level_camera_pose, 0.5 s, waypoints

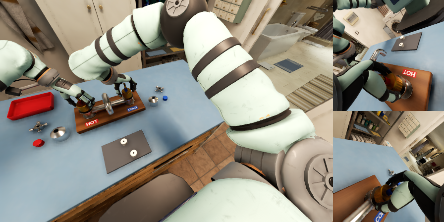R -155 372 383, 0 100 0, 71 0 71, 49, tips 13 8 105, 20 70 105, 5 70 105. L -311 373 293, 0 100 0, -100 0 0, 48, tips 13 -9 104, 20 -70 106, 5 -70 105. Base. Camera 465, 7 79 60, 100 -8 0
R461593346500600500571500571049t500500500i500500500m500500500 L422593323500600500400500500048t500500500i500500500m500500500 B500500500

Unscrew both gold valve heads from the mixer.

R461593346500600500570500571040t500504500i500495500m500495500 L422593323500600499400500500038t500495500i500505500m500505500
